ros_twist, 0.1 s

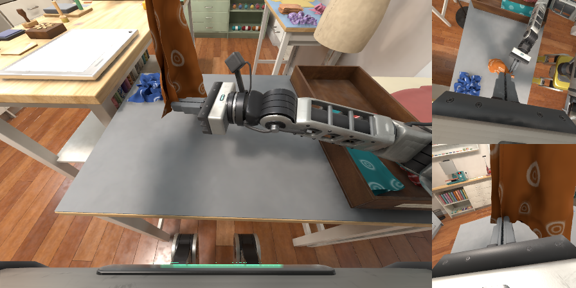R 395 85 128, 28 95 -16, 96 -27 5, 2. L 459 112 394, -1 -42 -91, -100 2 0, 2. Base. Head 0 53. Camera 114 0 352, 61 0 -80, 0 -100 0

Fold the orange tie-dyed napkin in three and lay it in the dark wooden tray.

right_twist: {linear: {x: -0.005, y: 0.005, z: 0.001}, angular: {x: 0.00, y: 0.00, z: 0.00}}
right_gripper: {position: 0.000}
left_twist: {linear: {x: 0.000, y: 0.000, z: 0.000}, angular: {x: 0.00, y: 0.00, z: 0.00}}
left_gripper: {position: 0.006}
cmd_vel: {linear: {x: 0.000, y: 0.000}, angular: {z: 0.00}}
head: {pan: 0.00, tilt: 0.00}
